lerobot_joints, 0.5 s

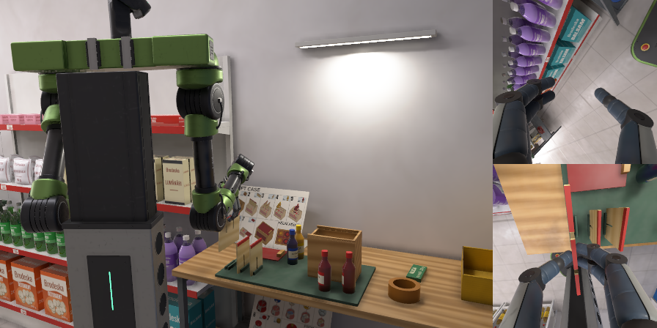R joints 15 -3 119 41 -105 112, 438 -246 992, 0 0 -100, -38 -93 0, 1, tips 0 -10 144, 12 8 146, -12 8 146. L joints 8 -43 142 0 -106 0, 256 247 968, 54 8 -84, -83 -12 -55, 59, tips 0 39 145, 12 -38 146, -12 -38 146. Torso joints 736. Base. Camera -1181 -481 1487, 98 10 -16, 9 -100 -3
{"right_j1.pos": 15.3, "right_j2.pos": -3.2, "right_j3.pos": 119.0, "right_j4.pos": 41.3, "right_j5.pos": -105.1, "right_j6.pos": 111.9, "right_grip.pos": 0, "right_thumb_x.pos": 0.0, "right_thumb_y.pos": -9.7, "right_thumb_z.pos": 144.4, "right_index_x.pos": 11.5, "right_index_y.pos": 8.0, "right_index_z.pos": 146.4, "right_middle_x.pos": -11.5, "right_middle_y.pos": 8.0, "right_middle_z.pos": 146.2, "left_j1.pos": 8.5, "left_j2.pos": -43.2, "left_j3.pos": 142.0, "left_j4.pos": -0.1, "left_j5.pos": -105.7, "left_j6.pos": 0.1, "left_grip.pos": 47, "left_thumb_x.pos": 0.0, "left_thumb_y.pos": 38.8, "left_thumb_z.pos": 145.3, "left_index_x.pos": 11.5, "left_index_y.pos": -37.6, "left_index_z.pos": 146.4, "left_middle_x.pos": -11.5, "left_middle_y.pos": -37.6, "left_middle_z.pos": 146.4, "t1.pos": 735.7, "forward.pos": 0.0, "left.pos": 0.0, "turn_left.pos": 0.0}

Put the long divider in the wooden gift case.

{"right_j1.pos": 15.7, "right_j2.pos": -2.6, "right_j3.pos": 120.3, "right_j4.pos": 41.5, "right_j5.pos": -106.3, "right_j6.pos": 113.7, "right_grip.pos": 0, "right_thumb_x.pos": 0.0, "right_thumb_y.pos": 2.9, "right_thumb_z.pos": 138.3, "right_index_x.pos": 11.5, "right_index_y.pos": -2.6, "right_index_z.pos": 141.5, "right_middle_x.pos": -11.5, "right_middle_y.pos": -2.1, "right_middle_z.pos": 141.7, "left_j1.pos": 8.5, "left_j2.pos": -43.2, "left_j3.pos": 142.0, "left_j4.pos": -0.1, "left_j5.pos": -105.7, "left_j6.pos": 0.1, "left_grip.pos": 47, "left_thumb_x.pos": 0.0, "left_thumb_y.pos": 38.7, "left_thumb_z.pos": 145.1, "left_index_x.pos": 11.5, "left_index_y.pos": -37.9, "left_index_z.pos": 146.4, "left_middle_x.pos": -11.5, "left_middle_y.pos": -37.9, "left_middle_z.pos": 146.4, "t1.pos": 735.7, "forward.pos": 0.0, "left.pos": 0.0, "turn_left.pos": 0.0}
